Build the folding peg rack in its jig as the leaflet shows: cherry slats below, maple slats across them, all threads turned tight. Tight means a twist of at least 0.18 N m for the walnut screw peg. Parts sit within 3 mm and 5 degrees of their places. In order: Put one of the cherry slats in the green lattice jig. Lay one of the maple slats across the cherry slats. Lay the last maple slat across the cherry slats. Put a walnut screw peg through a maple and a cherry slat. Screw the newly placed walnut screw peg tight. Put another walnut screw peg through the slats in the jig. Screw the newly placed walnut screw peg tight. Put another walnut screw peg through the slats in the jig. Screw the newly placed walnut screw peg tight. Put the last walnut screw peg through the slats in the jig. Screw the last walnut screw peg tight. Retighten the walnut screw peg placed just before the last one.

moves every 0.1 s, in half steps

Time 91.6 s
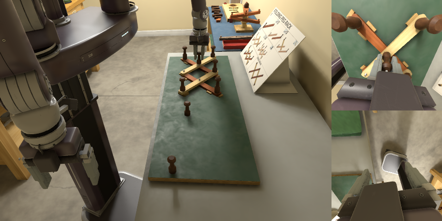C538 R442606327500600500400500495094e436480339 L534642536499600500593501464026e515519521

L499498498500616500500
L499498498500614500500
L499498498500616500500
L496498499500616500500
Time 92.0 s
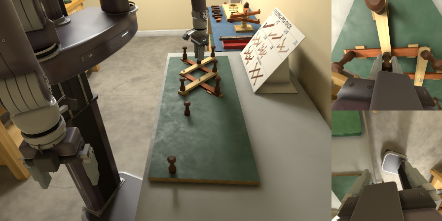C538 R442606326500600500400500495094e436480339 L534642536500600500531500405026e515519521

L496498499500616500500
L498498499499616502500
L498498499499616502500
L498498499500616500500
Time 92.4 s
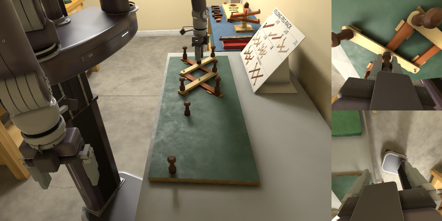C538 R442606326500600501400500495094e436480339 L534642536499600500446499416026e515519521

L498498499500616500500
L498498499500616500500
L498498499500616500500
L498498499500616500500
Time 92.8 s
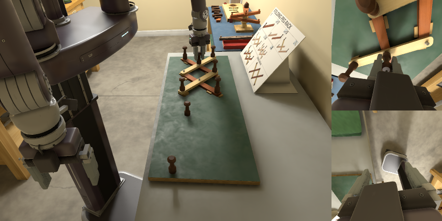C538 R442606326500600501400500495094e436480339 L534642536500600500401500489026e515519521

L498498499500616500500
L498498499500606500500
L498498499500566500500
L498498499500524500500
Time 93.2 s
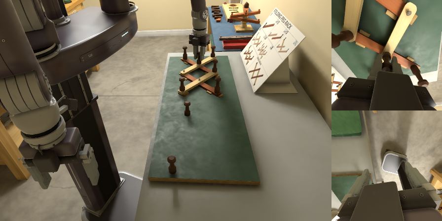C538 R442606326500600501400500495094e436480339 L534642536500600499416500555026e514519521

hold
hold
L498498499500450500510
L498498499502400501500
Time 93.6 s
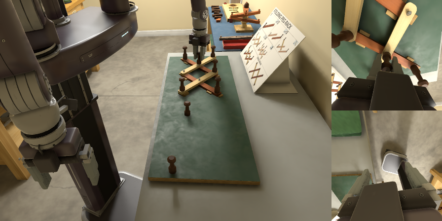C538 R442606326500600501400500495094e436480339 L534642536500600499411500546036e514519521

L498498499502384501500
L498498499500384500500
L498498499500384500500
Re499500502 L498498499500384500500e505498505
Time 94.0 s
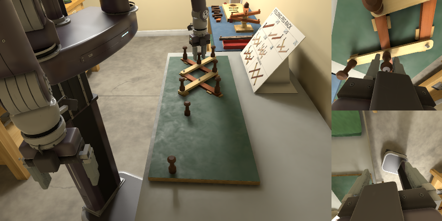C538 R442606326500600501400500495094e436480339 L534642536500600500404500471036e514519521

L496498499500384500500
L498498499500384500500
L498498499500384500500
L498498499501384498500
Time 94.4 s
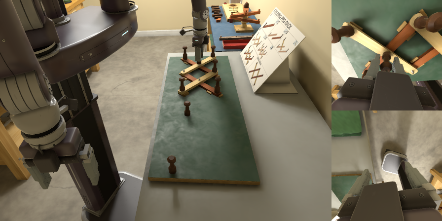C538 R442606326500600501400500495094e436480339 L534642536499600500473499404036e515519521

L498498499501384498500
L498498499500386500500
L498498499500384500500
L498498499500384500500
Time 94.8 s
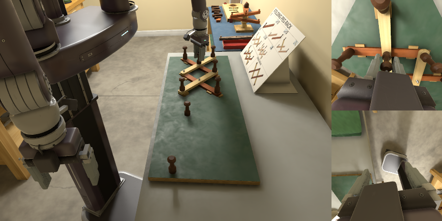C538 R442606326500600501400500495094e436480339 L534642536499600500557500418036e515519521

L498498499500384500500
L498498499501384498500
L498498499501384498500
L498498499500384500500
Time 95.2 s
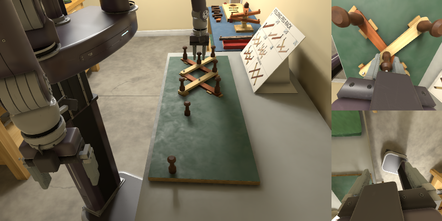C538 R442606326500600501400500495094e436480339 L534642536499600500600501493036e515519521

L498498499500386500500
L496498499500386500500
L496498499501384498500
L498498499501384498500
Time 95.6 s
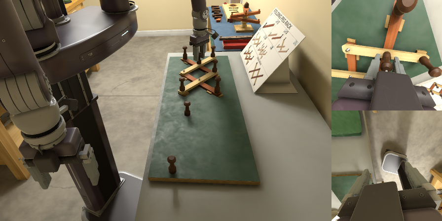C538 R442606326500600501400500495094e436480339 L534642536499600499569501572036e514519521

L498498499500384500500
L498498499500384500500
L498498499502384501500
L498496499502394501500
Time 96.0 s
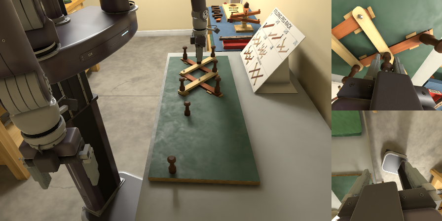C538 R442606326500600501400500495094e436480339 L534642536499600500487500599036e514519521

L498498499500434500500
hold
L498498499
hold
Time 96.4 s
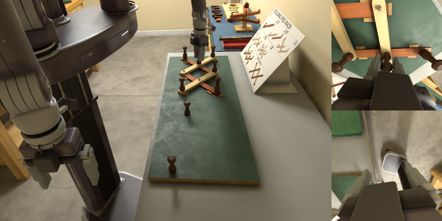C538 R442606326500600501400500495094e436480339 L534642536499600499459500591036e514519521

L498498499500508500464
L498498499500548500500
L498498499500592500500
L498498499500614500500
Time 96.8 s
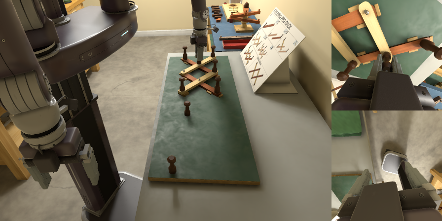C538 R442606326500600501400500495094e436480339 L534642536499600499494500600026e514519521

L498498499500616500500
L498498499500616500500
L498498499500616500500
L498498499500616500500
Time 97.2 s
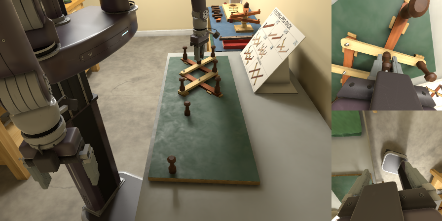C538 R442606326500600501400500495094e436480339 L534642536499600500574501568026e514519521

L498498499500616500500
L498498499500616500500
L498498499499616502500
L498498499499616502500
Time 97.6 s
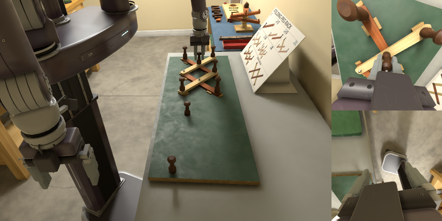C538 R442606326500600501400500495094e436480339 L534642536499600500599501485026e514519521

L496498499500616500500
L496498499500616500500
L498498499499616502500
L498498499499616502500
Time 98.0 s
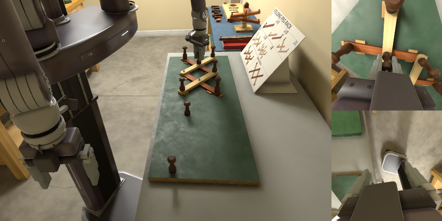C538 R442606326500600501400500495094e436480339 L534642536500600500551500414026e514519521

L498498499499616502500
L498498499500616500500
L498498499500616500500
L498498499500616500500
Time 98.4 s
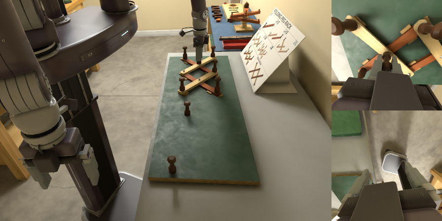C538 R442606326500600501400500495094e436480339 L534642536499600499466499406026e514519521

L498498499500616500500
L498498499500616500500
L498498499500616500500
L498498499500616500500
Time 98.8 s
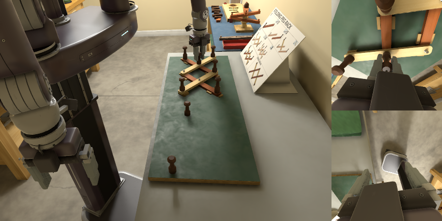C538 R442606326500600501400500495094e436480339 L534643536500600499410499457026e514520521

L498498499500616500500
L498498499500616500500
L498498499500608500500
L498498499500566500500
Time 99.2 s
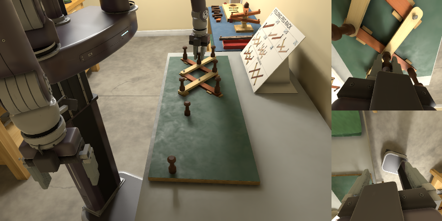C538 R442606326500600501400500495094e436480339 L534643536500600499414500551026e514520521

L498498499500522500500
hold
hold
L498498499502450501510
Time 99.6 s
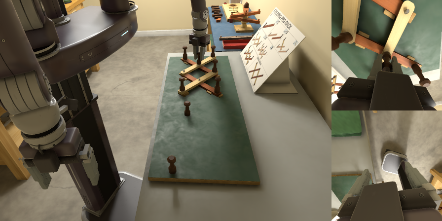C538 R442606326500600501400500495094e436480339 L534643536500600499419500559026e514520521

L498498499502402501500
L498498499500386500500
L498498499500384500500
L496498499500384500500
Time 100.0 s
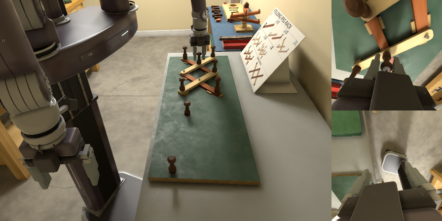C538 R442606326500600501400500495094e436480339 L534643536499600500402499482036e514520521

L496498499500386500500
L498498499500384500500
L498498499500384500500
L498498499500384500500
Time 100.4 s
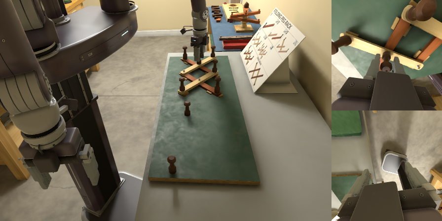C538 R442606326500600501400500495094e436480339 L534643536499600499451499413036e514520521

L498498499502384501500
L498498499502384501500
L498498499501384498500
L498498499501384498500
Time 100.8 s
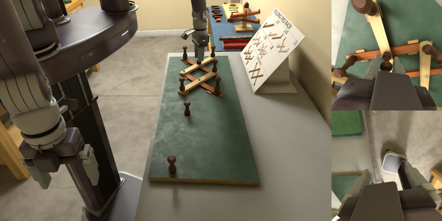C538 R442606326500600501400500495094e436480339 L534643536499600500527500404036e514520520

L498498499500384500500
L498498499500384500500
L498498499501384498500
L498498499501384498500
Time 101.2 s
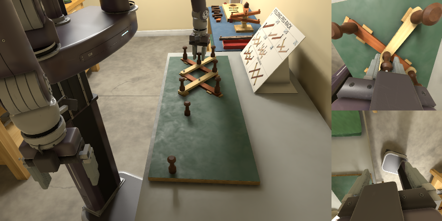C538 R442606326500600501400500495094e436480339 L534643536499600500595501470036e514520520

L498498499500384500500
L498498499500384500500
L498498499501384498500
L498498499501386498500
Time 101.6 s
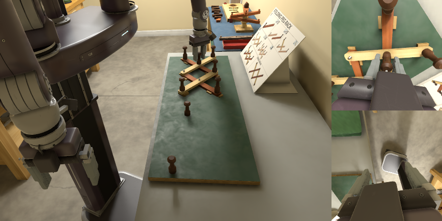C538 R442606326500600501400500495094e436480339 L534643536499600499589501546036e513520520

L498498499500386500500
L498498499502384501500
L498498499502384501500
L498498499501384498500
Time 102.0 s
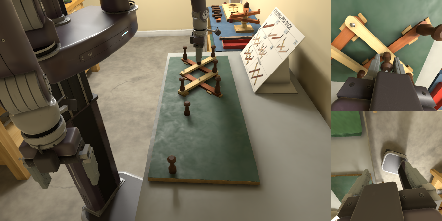C538 R442606326500600501400500495094e436480339 L534643536499600500510500599036e513520520

L498498499501392498500
L498498499500434500500
L498498499500478500500
hold
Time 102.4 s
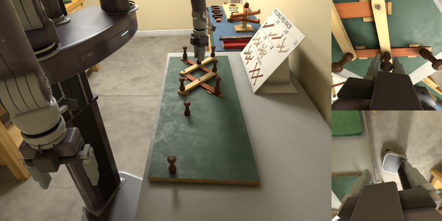C538 R442606326500600501400500495094e436480339 L534643536499600500459500591036e513520520

hold
Re499500502 L496498499500550500464e507496504
L496498499500598500500
L500498500500616500500
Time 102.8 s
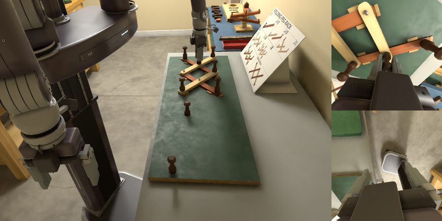C538 R442606326500600501400500495094e436480340 L534642536499600500484500599026e514520521

L500498500500616500500
L498498499500616500500
L499498498500616500500
L499498498500616500500
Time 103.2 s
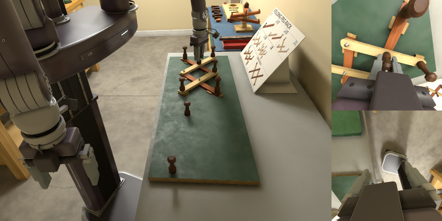C538 R442606326500600501400500495094e436480340 L534643536499600500574501567025e514520521

L499498498500616500500
L499498498499616502500
L499498498499616502500
L499500498500616500500
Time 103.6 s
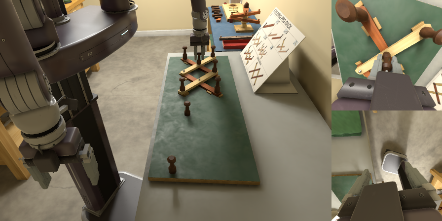C538 R442606326500600501400500495094e436480340 L534643536499600500599501485025e514520521

L498500499500614500500
L498498499499616502500
L498498499499616502500
L498498499500616500500
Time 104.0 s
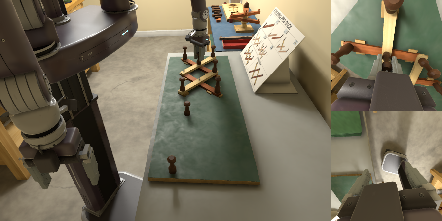C538 R442606326500600501400500495094e436480340 L534643536499600499551500414025e514520521

L498498499500616500500
L498498499500614500500
L498498499500614500500
L498498499500616500500
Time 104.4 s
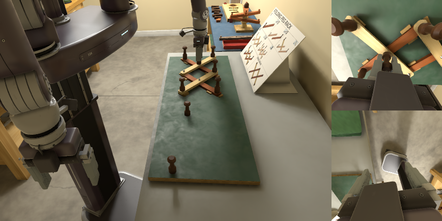C538 R442606326500600501400500495094e436480340 L534643536499600499466499406025e514520520

L498498499500616500500
L498498499500616500500
L498498499500616500500
L498498499500616500500
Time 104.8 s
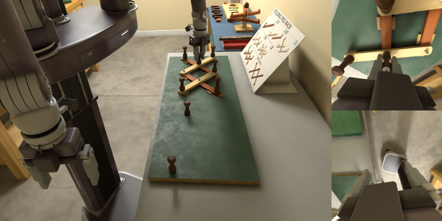C538 R442606326500600501400500495094e436480340 L534643536499600500410499457025e514520520

L498498499500616500500
L498498499500616500500
L498498499500608500500
L498498499500566500500
